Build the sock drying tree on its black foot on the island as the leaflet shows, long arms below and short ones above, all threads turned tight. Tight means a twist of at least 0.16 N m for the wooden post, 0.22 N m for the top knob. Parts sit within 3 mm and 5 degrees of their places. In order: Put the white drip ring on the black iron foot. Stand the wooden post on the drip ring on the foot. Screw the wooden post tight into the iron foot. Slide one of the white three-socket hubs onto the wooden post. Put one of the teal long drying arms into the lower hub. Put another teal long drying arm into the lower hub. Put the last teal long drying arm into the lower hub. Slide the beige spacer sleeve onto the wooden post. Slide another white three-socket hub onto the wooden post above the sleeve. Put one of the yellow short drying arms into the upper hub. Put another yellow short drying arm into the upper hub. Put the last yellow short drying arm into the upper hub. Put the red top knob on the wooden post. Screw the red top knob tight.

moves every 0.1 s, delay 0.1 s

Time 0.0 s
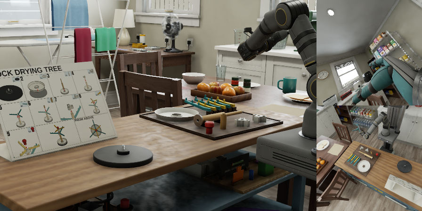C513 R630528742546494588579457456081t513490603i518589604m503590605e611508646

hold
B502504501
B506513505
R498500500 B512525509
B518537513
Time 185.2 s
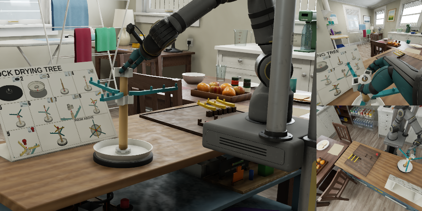C513 R478552617430570517523499597039t513512605i518562605m504563606e571485608

Rt500509499i500494499m500497499
R500500502501500501500t499500500i500499500m500500501
Rt500499500i500501500m500501500
Rt500499500i500502500m500502500
R502496501500500499500t500499500i500502500m500503500
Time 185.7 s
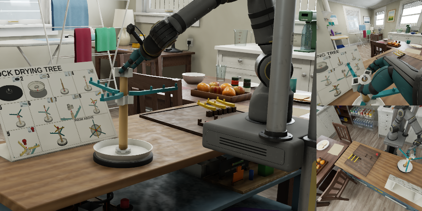C513 R478552617430569518523498597042t513509605i518563605m504564606e571485608

R504490500t500498500i500503500m500503500
R507484499t500494500i500508500m500508500
R511481498t499495500m500507499
R516481497t499499500
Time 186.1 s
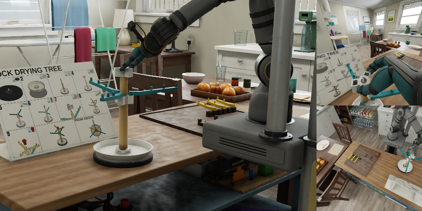C513 R480549616430570518523498597049t513507605i518568605m503568606e573484608

R519482496
R521485496
R520488497
R513493498m500499500
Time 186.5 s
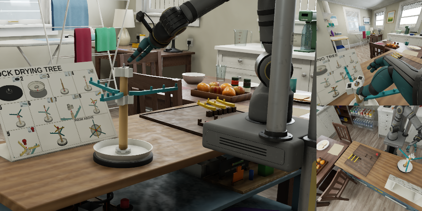C513 R486542615430569518523498597055t513505605i518572605m503573605e582482607

hold
hold
hold
R503505513499502499500t500505500i500495500m500495500
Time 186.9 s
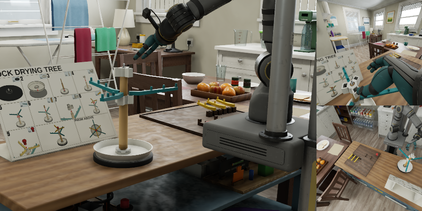C513 R489540614430570518523498597054t512506605i518572605m503573605e586482607

R506510526499505499500t500511500i500489500m500489500
R510516542499508499500t500511500i500488500m500488500
R513519552499510498500t500510500i500495500m500495500
R517520560499511497500t500503500i500495500m500495500
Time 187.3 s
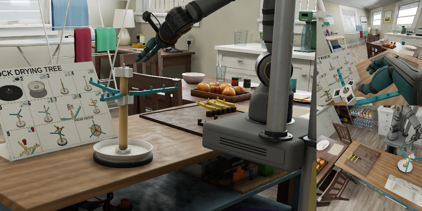C513 R491544622432570521528498596036t513514605i518563606m503563605e586482607

R519519564499512497500t500504500
R521517565498512497500t500503499i500496499m500498499
R522515566498512497500t500502500i500499500m500499500
R524514565498512497500
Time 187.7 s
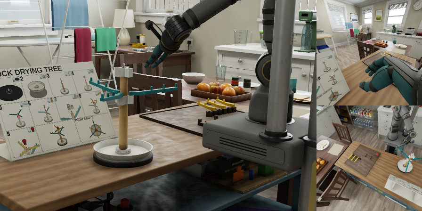C513 R498551645439573529542499591026t513520605i518558605m504559605e586482609

R525512565499512497500
R526511564499511497500
R526511564498511498500
R527511564498510498500
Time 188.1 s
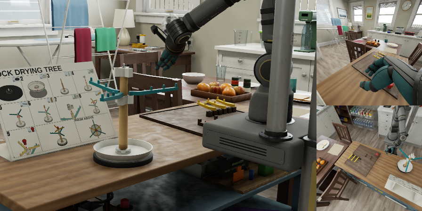C513 R507556670447576536555499584025t513520605i518558605m504558605e584482612

R528512564499509498500
R529513563499508498500
R530514562499508499500
R530516561499508499500
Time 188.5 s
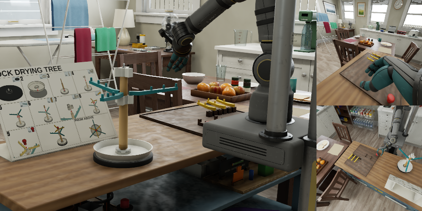C513 R518561694453579540565499576025t513520605i518558606m504558605e579483618

R531518561499507499500
R531520560500506499500
R531523559500505500500
R530526557500504500500
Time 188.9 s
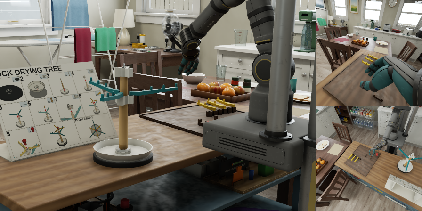C513 R529568717458580543572500570025t513520605i518558606m504558605e573487628

R530529556499503499500
R529533555499502499500
R529535554499502499500e487532540
R528538552499501499500
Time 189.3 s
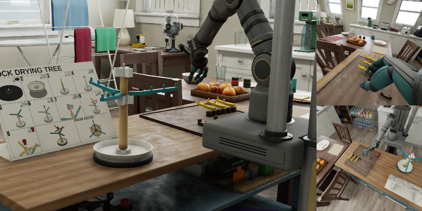C513 R541579738461581544575500566025t513520605i518558606m504558605e567495642

R527540551
R526541548499500499500
R524540545498500499500
R519534537
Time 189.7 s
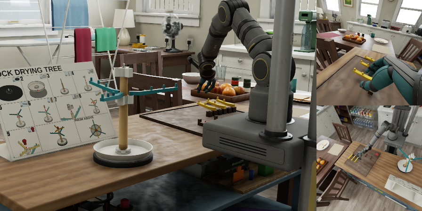C513 R552594757463583543575500566025t513520605i518558606m504558605e566510658

R514527528499500500500
R507515516
R502506507
hold
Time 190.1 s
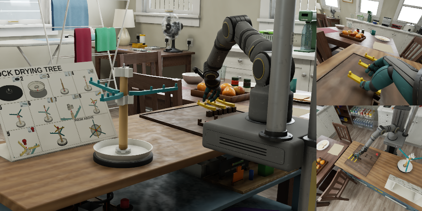C513 R558605769464584541576500565025t513520605i518558606m504558605e571522668

hold
hold
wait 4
R499500499
hold
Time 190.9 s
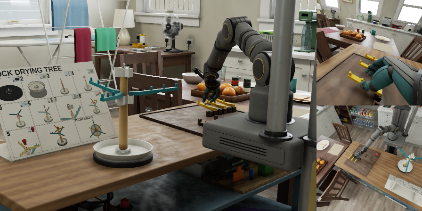C513 R558605769464584541576500566025t513520605i518558606m504558605e571523668

hold
hold
R500503500500500499500t500503500i500497500m500497500
R500507499t500505499i500497499m500499500
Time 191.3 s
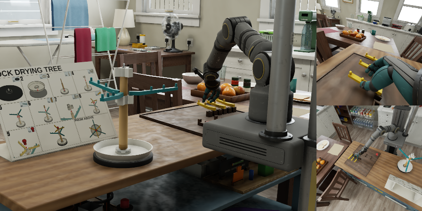C513 R558605769464584541576500566025t513520605i518558606m504558605e570523668

R499511499t500502500i500498500m500498500
R499512499
R499512499
R500511499
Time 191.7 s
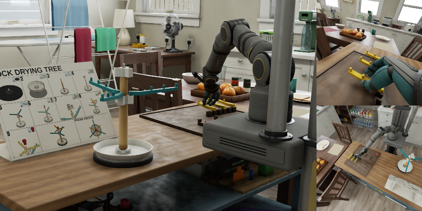C513 R557609768465584541576500566020t513523605i518556605m504556605e569525668

hold
R501503500
hold
hold
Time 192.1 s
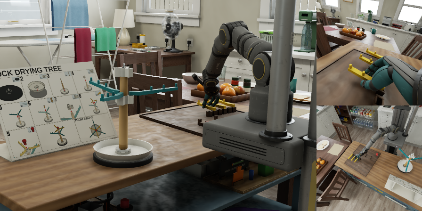C513 R557612768465584541576500566020t513523605i518556606m504556605e568527668

hold
Rt500505500i500494500m500495500
hold
Rt500505500i500494500m500495500
Rt500505500i500494500m500495500
Ri500497500m500495500
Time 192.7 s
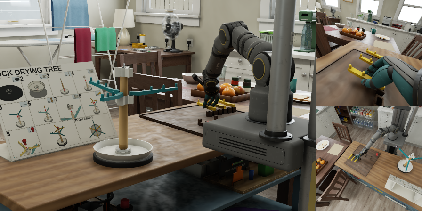C513 R557612768465584541576500566011t513527605i518550606m504551605e568527668

Rt500504498i499496498m500499499
R499500500t501511496i499493497m500498498
Rt502517494i499490496m500496497
R500498500t502517494i499489496m500495498
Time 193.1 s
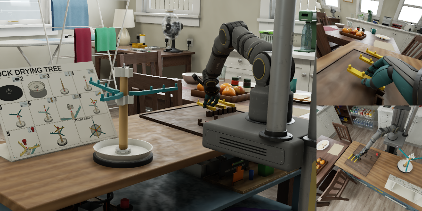C513 R557612768465584541576500566008t513528605i518549605m503550605e568527668

R500494500
R500489500
R500484500
R501479500
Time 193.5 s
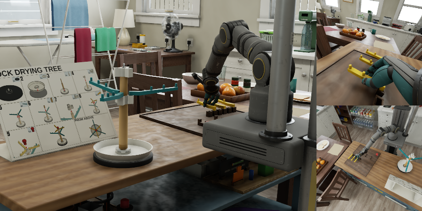C513 R557610768465584541576500566007t512529604i517549606m503550605e569526668

R500475500
R500474500
R500476500
R500482500
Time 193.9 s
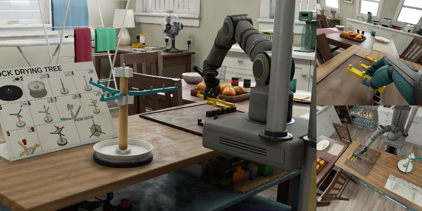C513 R557601768465584541576500565007t512529604i517549606m503550605e571520667

R500490500
hold
R500499500
hold
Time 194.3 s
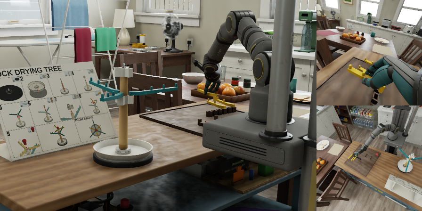C513 R557596768465584541576500566007t512529604i517549606m503550605e573517666

hold
B500503500
B500512500
B500524501
B500536501
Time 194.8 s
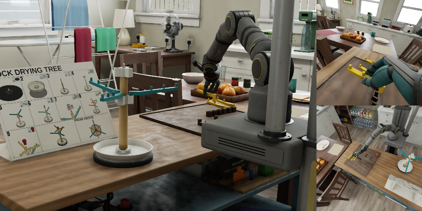C513 R556597766464584541576500566007t512529604i517549606m503550605e572517664

B499546501
B499554501
B499560501
B500563501
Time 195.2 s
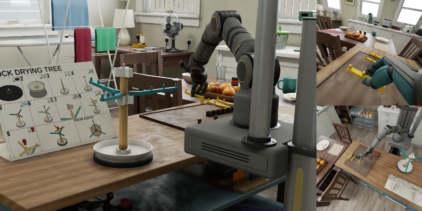C513 R540596751464584541575500566007t512529604i517549606m503550605e558517651

B500564501
B499562501
B499558501
B500551501
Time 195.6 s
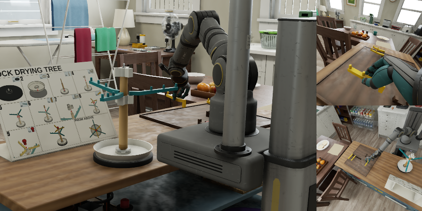C513 R520596731464584541575500566007t512529604i517549606m503550605e539517631

B500542501
B500530501
B500518501
R502501502500500501500
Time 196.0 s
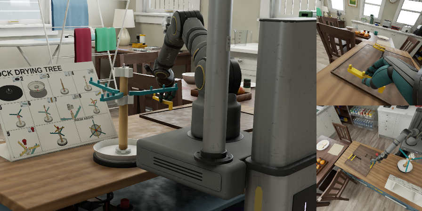C513 R508596719464584541575499566007t512529604i517549606m503550605e526517618

hold
hold
hold
R497491491500503500500
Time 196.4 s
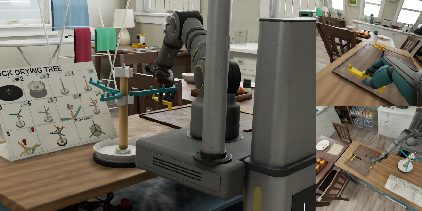C513 R508597719464584541575500566007t512529604i517549606m503550605e524517616

R494481482500506500500
R489469471500510500500
R486461463500513500500
R484456457500516500500
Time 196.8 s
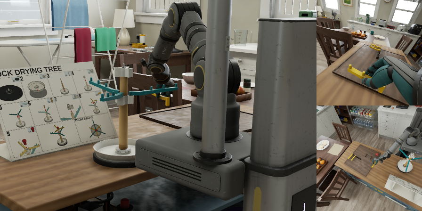C513 R505589711467583544580500559007t512529604i517549606m503550605e523511612

R484453454500517500500
R484453453501517500500
R484453452501517500500
R485454451502517500500
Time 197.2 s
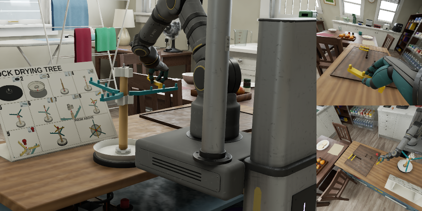C513 R500571695477582552591500541007t512529604i517549606m503550605e521498599

R486455450502516500500t501515494i500488495m500494497
R488458448501516500500
R488460447500516500500
R487464445499516500500
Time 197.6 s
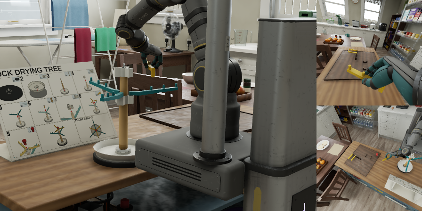C513 R495555676488581558598499522007t512529604i518548605m503549605e523490587

R486469443498517500500i499490497m501495498
R483474441498517499500
R480479440498517499500
R477485441498516499500
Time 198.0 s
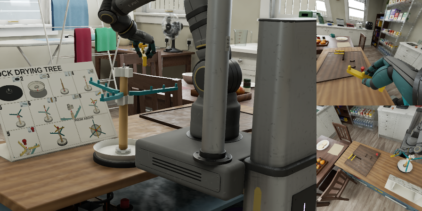C513 R490543654500581558600500501007t512529604i518548606m503549605e524487579

R476490444498515500500
R479494453498513500500
R483496464498511500500
R490498480
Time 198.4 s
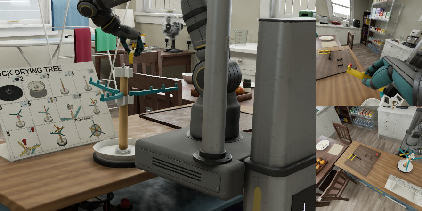C513 R482540634510582556599499483007t512529604i518548606m504550605e520487576

hold
hold
R501500500
hold
Rt503516495i499489495
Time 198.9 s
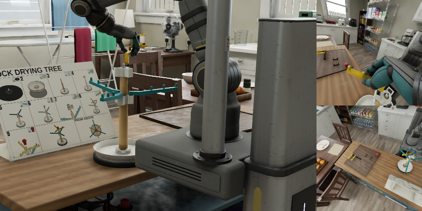C513 R481539630512583555598499479007t512529604i518548606m504550605e518488576

hold
hold
hold
hold
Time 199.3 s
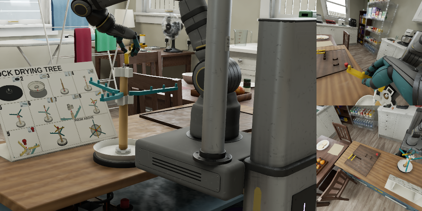C513 R481539630512583555598499479007t512529604i518548605m504549605e519488576

hold
R501500502
hold
hold
hold
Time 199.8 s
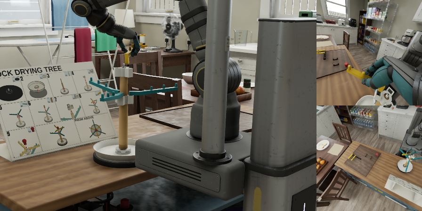C513 R481539631512583555598499479007t512529604i518548605m504549605e519488576

R500502501500502501500
R500505502501504502500
R501507503501504502500
R501508502501503502500
R501509501
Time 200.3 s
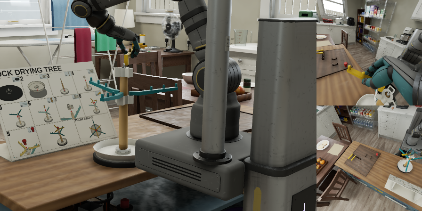C513 R481541631513583555597501476007t512529604i518548605m504549605e518489577

R500509500501501501500
R500509500502501500500
R500509500503500500500
R500508500502500499500
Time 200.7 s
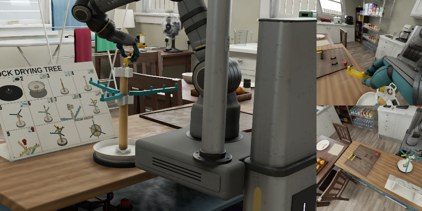C513 R481544631513582556596503474007t512529604i518548605m504549605e517489577

R500506501502500499500
R500504501
hold
hold
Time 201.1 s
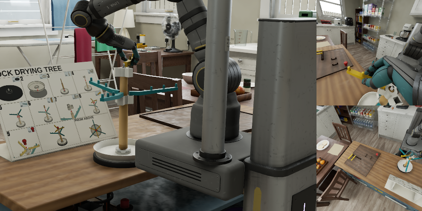C513 R481547631514580558596502474007t512529604i518548605m504549605e517489577

hold
Rt504516494
hold
hold
Rt502508498i499495498m500497499
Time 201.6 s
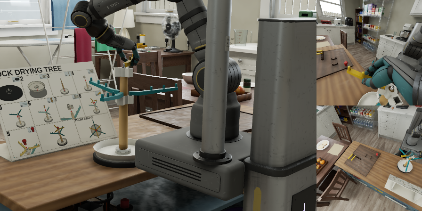C513 R481547631514580558597502474007t512529604i518548605m504549605e517489577

Rt499500500i500499500m500499500
Rt500499500i500501500m500501500
R501499502t500499500i500501500m500502500
R501494502t501499500i500502500m500503500
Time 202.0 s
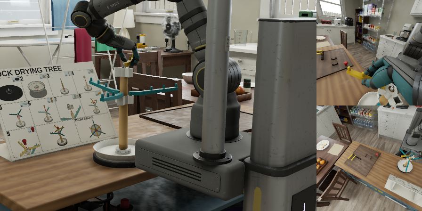C513 R481547631514580558597502474010t512527605i518549606m504550605e517489577

R501487503t501498500i500503500m500503500
R503480506500498500500t501493500i500508500m500507500
R506477512500497500500t500494500m500505500
R509479520499494500500
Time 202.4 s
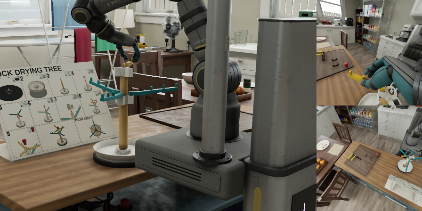C513 R481543632513580558597502475017t512524605i518553606m503554605e518489577

R512483527499492500500m500501500
R512490529500491500500
R511496527500492500500
R507499517500494500500
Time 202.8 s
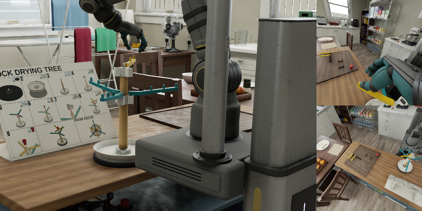C513 R485537640508581559599502483025t512520605i518558606m503558605e521487576

hold
R501500502
hold
hold
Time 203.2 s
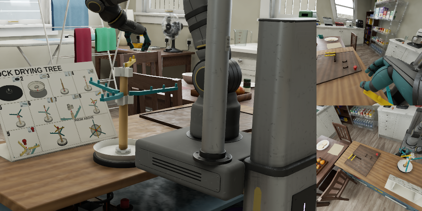C513 R486536645505581559599502489025t512520605i518558606m503558605e523487576

B500498500
B500491500
B500480500
B500469500
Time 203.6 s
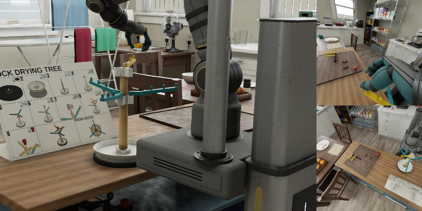C513 R488536646505581559599502489025t512520605i518558606m503558605e524487578

B500459500
B500451500
B500444500
B501439500
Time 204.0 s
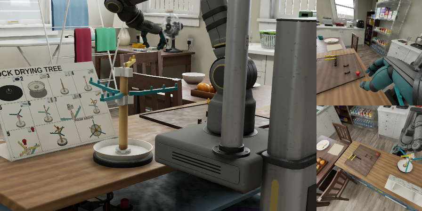C513 R501536660505581559599502489025t512520605i518558606m503558605e535487590

B501435500
B500433500
B500433500
B500434500
